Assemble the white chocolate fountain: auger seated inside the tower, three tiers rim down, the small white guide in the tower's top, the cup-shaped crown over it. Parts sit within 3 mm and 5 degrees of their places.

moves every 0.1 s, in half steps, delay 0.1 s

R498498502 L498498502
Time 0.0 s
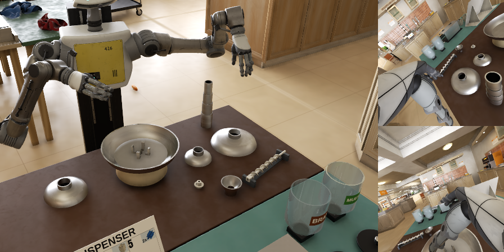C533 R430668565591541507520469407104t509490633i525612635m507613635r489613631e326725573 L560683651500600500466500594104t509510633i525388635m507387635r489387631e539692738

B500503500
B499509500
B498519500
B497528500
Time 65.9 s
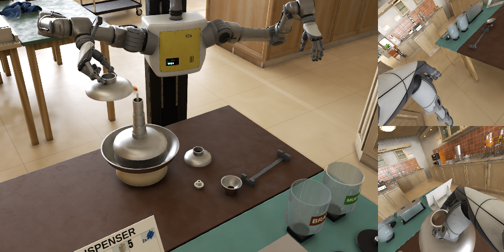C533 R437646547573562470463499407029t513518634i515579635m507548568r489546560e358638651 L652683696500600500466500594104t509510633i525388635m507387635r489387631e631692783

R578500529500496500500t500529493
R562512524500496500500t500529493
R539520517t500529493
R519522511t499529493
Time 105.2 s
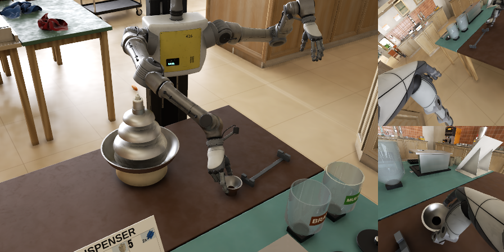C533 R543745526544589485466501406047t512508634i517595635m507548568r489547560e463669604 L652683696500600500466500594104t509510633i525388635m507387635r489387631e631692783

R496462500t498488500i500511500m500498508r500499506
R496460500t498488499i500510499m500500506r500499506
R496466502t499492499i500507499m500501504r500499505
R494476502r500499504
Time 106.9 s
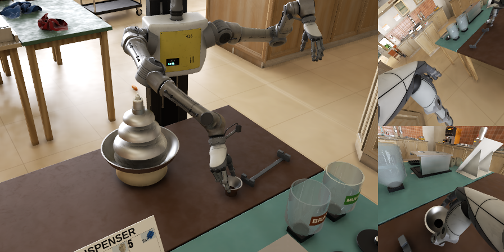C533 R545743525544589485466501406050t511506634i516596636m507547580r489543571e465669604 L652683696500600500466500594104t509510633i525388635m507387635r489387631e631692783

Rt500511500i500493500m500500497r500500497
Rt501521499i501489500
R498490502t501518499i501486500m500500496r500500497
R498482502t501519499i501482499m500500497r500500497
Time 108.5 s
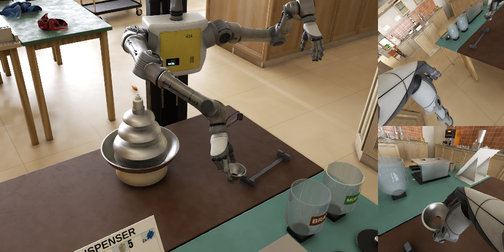C533 R545730525544589485466501406039t512513634i516588635m507549568r489547560e462661604 L652683696500600500466500594104t509510633i525388635m507387635r489387631e631692783

R496512502500504498500t499518498
R492518503500508496500t499518498
R488524505500514496500t498518498
R488534507500520496500t498518498
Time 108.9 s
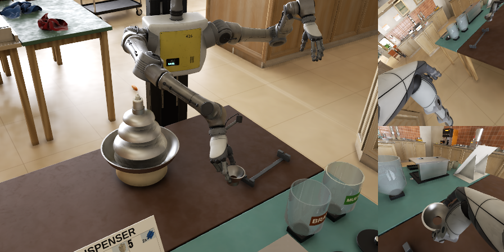C533 R544733525545588483462502408039t512513634i516588635m507549568r489547560e463662604 L652683696500600500466500594104t509510633i525388635m507387635r489387631e631692783

R490542507498522496500t498518498
R495542508498522496500t498518498
R501534510498520494500t498518498
R503526510500514496500t498518498
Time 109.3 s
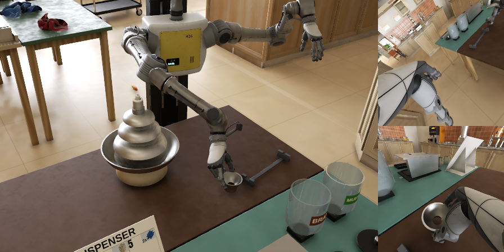C533 R544742526544586475448502415039t512513634i516588635m507549568r489547560e466665605 L652683696500600500466500594104t509510633i525388635m507387635r489387631e631692783

R500520506500508498500t497518498
R498512502t497518498
R498504500500502500500t497518498i502484499
R498498502t497518498
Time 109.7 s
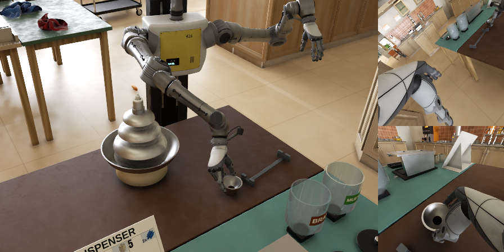C533 R544746526544585473443503418039t512513634i516588635m507549568r489547560e470669606 L652683696500600500466500594104t509510633i525388635m507387635r489387631e631692783

Rt497518497
Rt497517497i501483498
Rt497517498
Rt497513499i501487499
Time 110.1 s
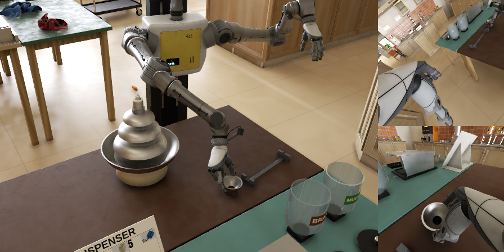C533 R544746526544586473443503418039t512513634i517588635m507549568r489547560e470669606 L652683696500600500466500594104t509510633i525388635m507387635r489387631e631692783

R498498502t499505500i500496500
R498500502t500501500i500501500
Rt500501500i500501500
Rt500499500i500501500
Ri500501500
R496496502t499497500i500503500
R496490502t499493500i500507500m500499503r500499503
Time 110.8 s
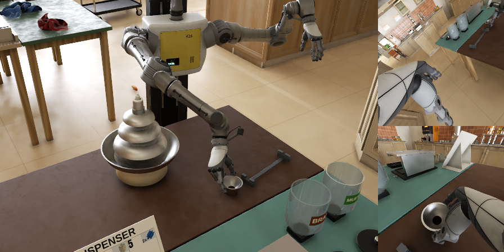C533 R544747526544586473443503418043t512511634i517590636m507549568r489547560e470669606 L652683696500600500466500594104t509510633i525388635m507387635r489387631e631692783

R496480502t499490500i500510500m500499507r500499506
R494466502t498489500i499511500r500499506
R492456503t498489500i499511500m500500507r500499506
R492460503t498489499i499510499m500500506r500498505
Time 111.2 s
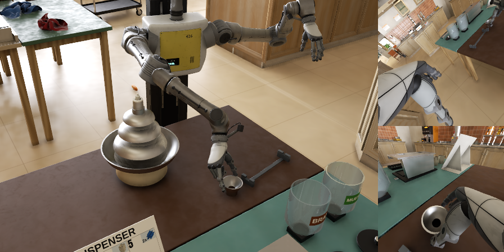C533 R543742526544585472443503418060t510499634i517603636m507548574r489545566e469666605 L652683696500600500466500594104t509510633i525388635m507387635r489387631e631692783

R496468502t499493499i500506499m500499505e502480502
R496480500r500499502
Rm500500501
R496496502
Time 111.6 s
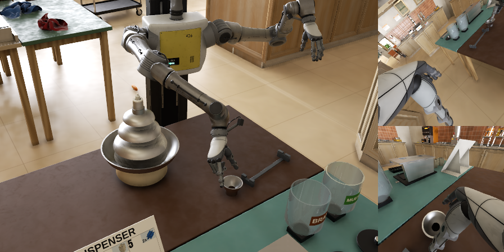C533 R543736526544585472443503418073t509490633i516611635m507547580r489544571e467661605 L652683696500600500466500594104t509510633i525388635m507387635r489387631e631692783

hold
hold
hold
R502510500t501505501i500497501
R506520498t501509501i500493501
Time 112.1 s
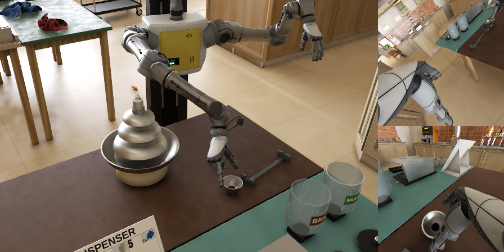C533 R543736526544585473443503418073t509490633i516611635m507547580r489543571e467661605 L652683696500600500466500594104t509510633i525388635m507387635r489387631e631692783

R506526496t502511501i500490501
R506526496t502510500i500490500
R506524498t502509500i500491500
R504516500t502509500i500490500
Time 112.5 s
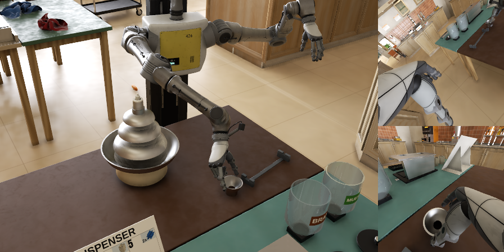C533 R545741525544586473443503418055t511502634i516600636m507547580r489543571e470666606 L652683696500600500466500594104t509510633i525388635m507387635r489387631e631692783

Rt499496500i500490500
R498500500t499502500i500499500
Rt500511500i500495500m500500497r500500498
Rt501521499i501491500r500500497
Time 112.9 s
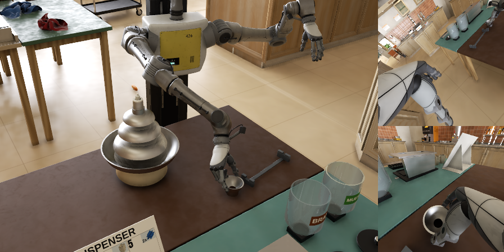C533 R546744525544586473443503418050t511503634i516592636m507547580r489543571e472668607 L652683696500600500466500594104t509510633i525388635m507387635r489387631e631692783

R496490502t500517499i501487500m500500496r500500497
R496482502t500517499i501483499m500500497r500500497
R498466502t500516499i501482499m500500497r500500497
R498454502t500516499m500500497r500500497
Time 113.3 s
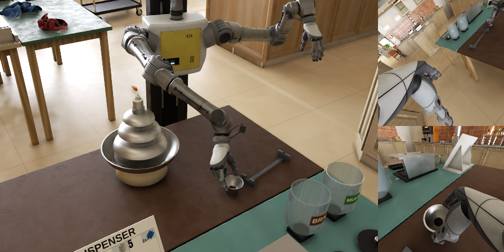C533 R546742525544585473443503418044t512510634i516594636m507547576r489544568e471667606 L652683696500600500466500594104t509510633i525388635m507387635r489387631e631692783

R498448502t500516499m500500497r500501497
R496450502t500517499m500500497r500501497
R496462500t500517499m500500497r500501497
R498478502t500516499m500500497r500501497
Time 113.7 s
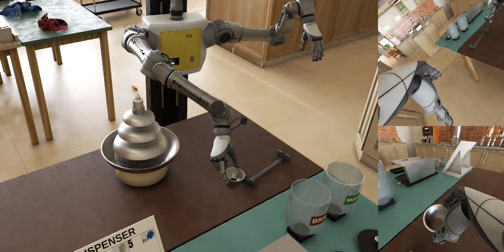C533 R546732525544585472443503418044t512510634i516593636m507547572r489544564e470661606 L652683696500600500466500594104t509510633i525388635m507387635r489387631e631692783

Rt499516498m500501497
Rt499516498r500501499
Rt499516499r500501499
Rt499516499
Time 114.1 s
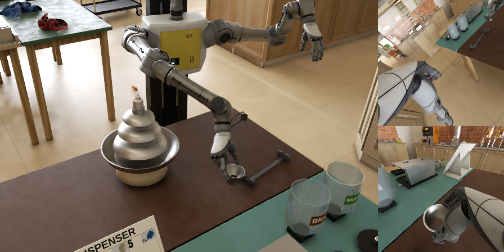C533 R546730525544586473443503418044t512510634i516593636m507548568r489546561e469659606 L652683696500600500466500594104t509510633i525388635m507387635r489387631e631692783

R496496502t499516499
R492492503t499516499
R486486505t499516499
R474474508t499516499
R463462511500498500500t499516499
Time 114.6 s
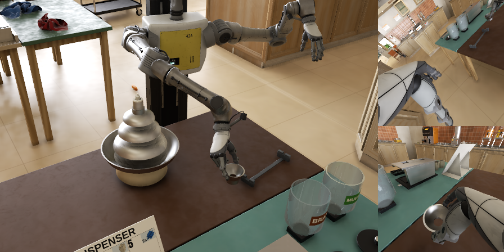C533 R545729525544585472443503418044t512510634i516592636m507548568r489546560e468658606 L652683696500600500466500594104t509510633i525388635m507387635r489387631e631692783

R451446513500494500500t499516499
R445434514500492500500t499516499
R439422512500490500500t499516499
R437416510502488500500t499516499
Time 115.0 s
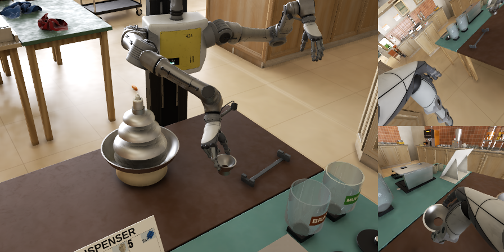C533 R535718528545585473445502416043t512511634i516592636m507548568r489546560e455647604 L652683696500600500466500594104t509510633i525388635m507387635r489387631e631692783

R435414511502488500500t498516499
R435414511502488500500t498515499
R435414513502488500500t498515499
R435414513502488500500t498515498
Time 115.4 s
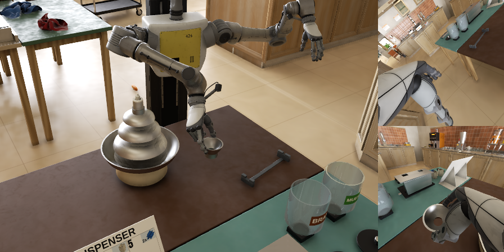C533 R522700530547585477453503412043t512511634i516592636m507548568r489546560e436636606 L652683696500600500466500594104t509510633i525388635m507387635r489387631e631692783

R435414513500488500500t498516498
R431416515500488500500t498516499
R431418517502486500500t498515499
R429422519502486500500t498515499i502484499e428478531
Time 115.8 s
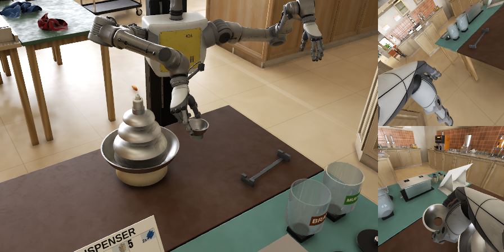C533 R508682533549585481460502408043t512511634i516592636m507548568r489546560e419628611 L652683696500600500466500594104t509510633i525388635m507387635r489387631e631692783

R427422521500488498500t498515499
R425424523500488498500t497515499
R424430527502488500500t498518498i501484498
R420436530502488500500t499494500i498507500m500499512r500497511
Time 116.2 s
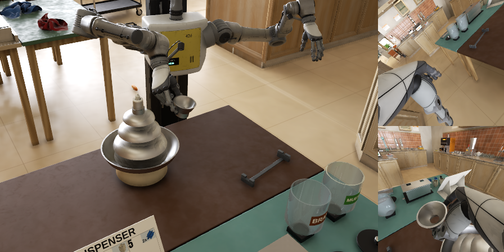C533 R493666537551585486469502405026t514521634i518579635m507548568r489546560e402624618 L652683696500600500466500594104t509510633i525388635m507387635r489387631e631692783

R418440532500486500500i498511501
R432454529500488500500
R465478516r500500503
hold
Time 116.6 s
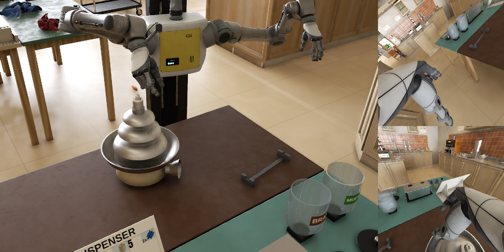C533 R477653544552585490478502403034t513516634i516586635m507547580r489543570e388624626 L652683696500600500466500594104t509510633i525388635m507387635r489387631e631692783

hold
hold
R496496502
hold
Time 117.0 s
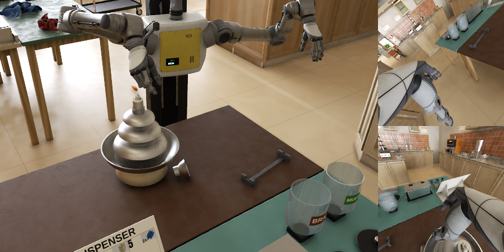C533 R476653544552585491478503402035t513515634i516586635m507547580r489543571e387624627 L652684696500600500466500594104t509510633i525388635m507387635r489387631e631692783

hold
hold
hold
hold
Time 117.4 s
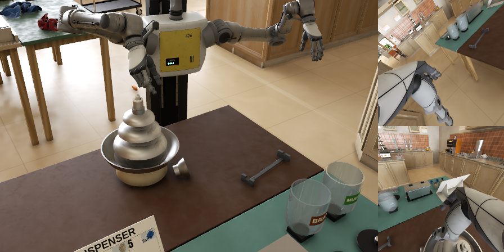C533 R476653544552585491478503402035t513515634i516586635m507547580r489543571e387624627 L652683696500600500466500594104t509510633i525388635m507387635r489387631e631692783

hold
hold
hold
R500506502t500499500i500501500
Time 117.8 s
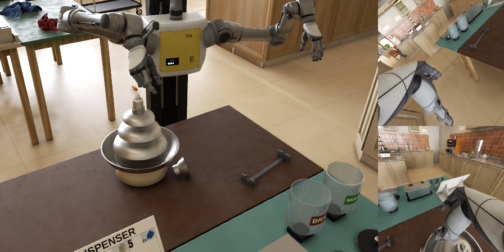C533 R476653544552585491478503402035t513515634i516586635m507547580r489543571e387624627 L652683696500600500466500594104t509510633i525388635m507387635r489387631e631692783

R506516504500500502500t499496500i500505500
R514534501500498506500t499493500i500508500
R524548496499496512500t498490500i500510500
R530556492497492520500t498489500i500510500
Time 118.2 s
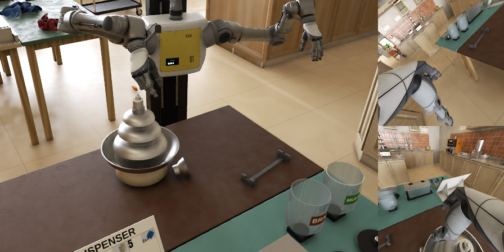C533 R478657544550586491479503402041t512512634i516591636m507547580r489543571e388625626 L652683696500600500466500594104t509510633i525388635m507387635r489387631e631692783

R537560489498490526500t498489500i500511500
R541562487498490530500t498489500i500511500
R543562487498490534500t498490499i500510499
R543562489498488534500t499493499i500506499
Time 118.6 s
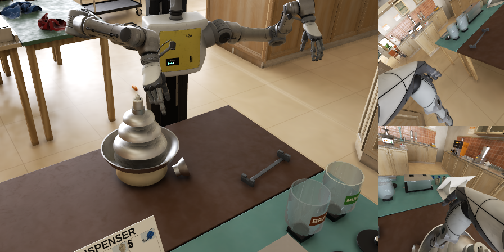C533 R485671541534594493486498401063t510497634i516606636m507547580r489543571e399626619 L652683696500600500466500594104t509510633i525388635m507387635r489387631e631692783

R543562491498488534500e582500470
R544564493496488534500
R546564497496488534500
R544566503496490534500
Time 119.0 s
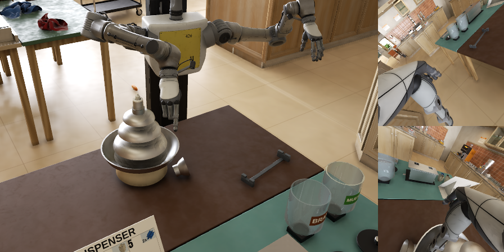C533 R494685539509599494496494400072t509490633i516611635m507547580r489543571e416626613 L652683696500600500466500594104t509510633i525388635m507387635r489387631e631692783

R545566507496490534500
R543566511498488534500
R541568517498488534500
R538568521496488532500
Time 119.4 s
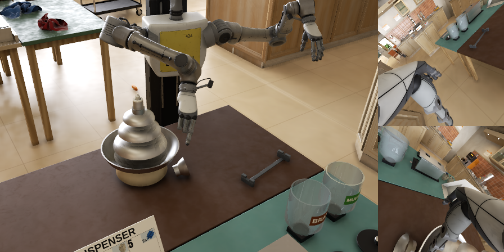C533 R503700540483598493507494400072t509490633i516610635m507547580r489543571e435629608 L652683696500600500466500594104t509510633i525388635m507387635r489387631e631692783

R534568526496488532500
R528568530498488534500
R524570534498488534500
R519570537498488534500
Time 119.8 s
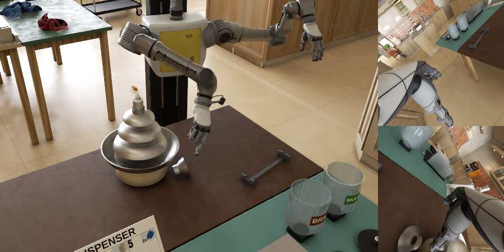C533 R510716545459591488517495402072t509490633i516610635m507547580r489543571e452635607 L652683696500600500466500594104t509510633i525388635m507387635r489387631e631692783

R512566535498490532500
R502566532498490526500
R490564527498492522500
R483548515499496514500
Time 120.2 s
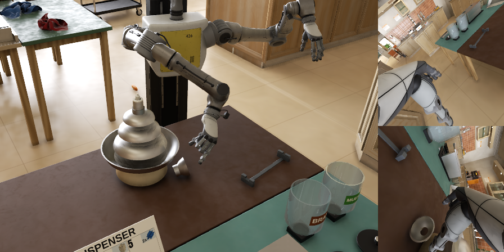C533 R513730552440578483526499403072t509490633i516610635m507547580r489543571e466643608 L652684696500600500466500594104t509510633i525388635m507387635r489387631e631692783

R482532507500498506500
R486518503
R492506501
hold
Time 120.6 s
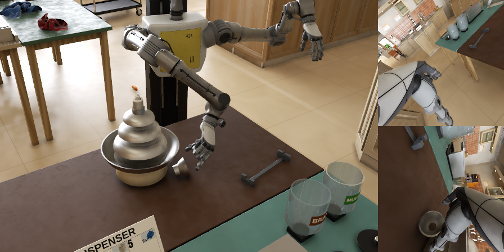C533 R510739554435574481528500404072t509490633i516610635m507547580r489543571e468647608 L652683696500600500466500594104t509510633i525388635m507387635r489387631e631692783

hold
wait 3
R496498500
hold
hold
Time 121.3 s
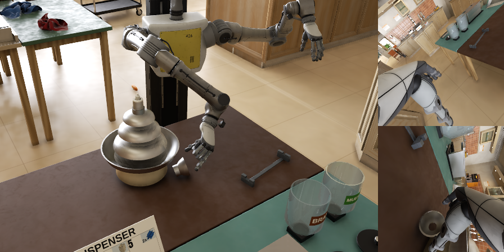C533 R509739554436574481528500404072t509490633i516610635m507547580r489543571e468647608 L652683696500600500466500594104t509510633i525388635m507387635r489387631e631692783

hold
R490506499t501506501i500497501
R484516497t501507501i500495501
R480520495t501506500
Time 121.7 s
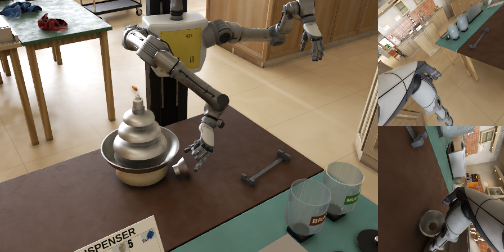C533 R508740553435574481528500404068t509494634i516609635m507547580r489543571e467647607 L652683696500600500466500594104t509510633i525388635m507387635r489387631e631692783

R480522495t501504500i500497500
R480522495t501504500i500497500
R480518495t501505500
R484514497t501505500i500497499
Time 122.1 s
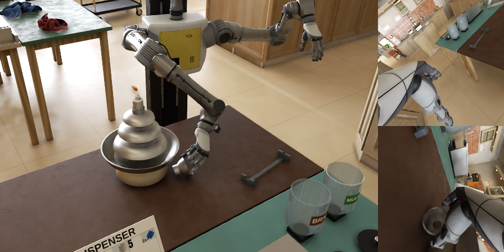C533 R504745552436574481528500404059t510500634i516603636m507547580r489543571e465650606 L652683696500600500466500594104t509510633i525388635m507387635r489387631e631692783

R488510499500500502500t501505500i500497499
R492506501t501505500i500497499
Rt501505500i500495500
Rt501505500i500493500
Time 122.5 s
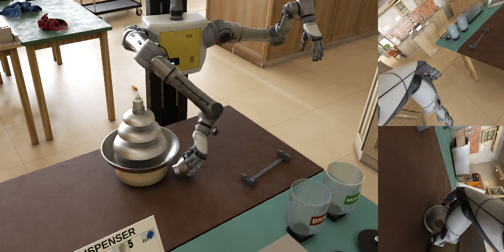C533 R502747551435573481528501404051t511506634i516599635m507547580r489543571e465652606 L652683696500600500466500594104t509510633i525388635m507387635r489387631e631692783

Rt501505500i500493500
Rt500501500i500498500
Rt500506500i500494501m500500499r500500499
Rt500510500i500491501m500500496r500500497
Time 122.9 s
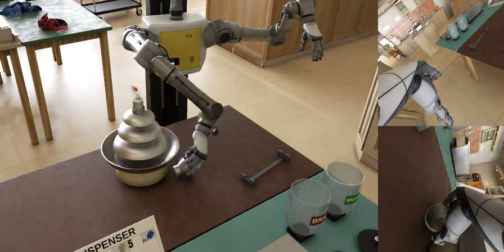C533 R502747551435573481528501404046t512509634i516595635m507547580r489543571e465652606 L652683696500600500466500594104t509510633i525388635m507387635r489387631e631692783

Rt500512500i500488500
R502496502t500511500i501489500m500500497r500500497
R506494504498502498500t500512500i501489500m500500497r500500497
R513496507498504498500t500512499i501489500m500500497r500500497
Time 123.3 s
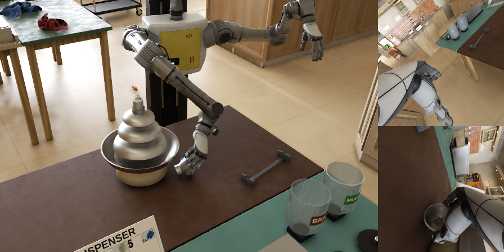C533 R503747552435574481528500404042t512511634i516591635m507547576r489543568e465652606 L652683696500600500466500594104t509510633i525388635m507387635r489387631e631692783

R521498509500506500500t500512499m500500497r500500497
R529498510500510500500t500512499m500500497r500501497
R535498514500510500500t500512499m500500497r500501497
R543496515500512500500t500512499m500500497r500501497
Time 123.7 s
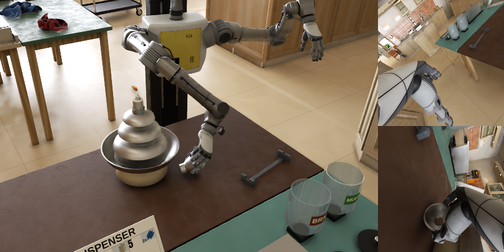C533 R508747554434574485522500403041t512512634i516591636m507548572r489544564e469653607 L652683696500600500466500594104t509510633i525388635m507387635r489387631e631692783

R547496517500514500500t500512499m500500497r500501498
R545498517500512500500t500512499m500501498r500501498
R539500515500510500500t500511499m500501498r500502499
R531500512498508500500t500511499
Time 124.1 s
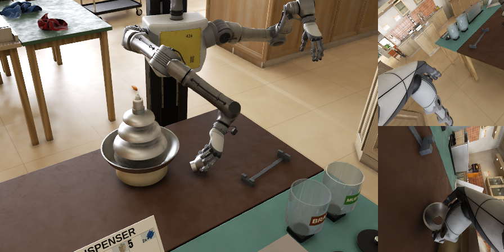C533 R519746557433574491513500401040t512513634i516590636m507548568r489545561e479658610 L652683696500600500466500594104t509510633i525388635m507387635r489387631e631692783

R523498508498506500500t499511499
R515498507500504500500t499511499
R508498505500502498500t499511499
R502500504500502498500t499511499
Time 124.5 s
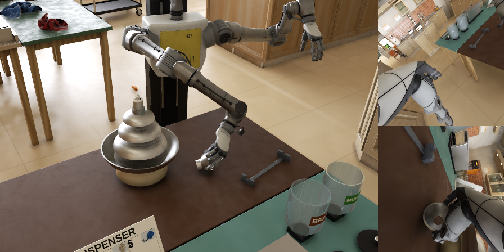C533 R524747559432573494508500400040t512513634i516590636m507549567r489547561e485662613 L652683696500600500466500594104t509510633i525388635m507387635r489387631e631692783

R500502502t499511499
Rt499511499
Rt499511499
Rt499511499
Rt498511499
Rt499508500i501492500
Rt499503500i500497500
R496502502t500499500i500501500
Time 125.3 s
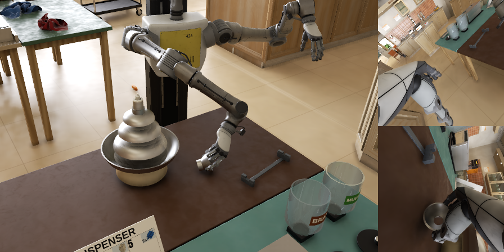C533 R524747559432574495508500400041t512512634i516590636m507548567r489547561e486663614 L652683696500600500466500594104t509510633i525388635m507387635r489387631e631692783

hold
Ri500501500
R496500500t500499500
Rt499497500i500503500
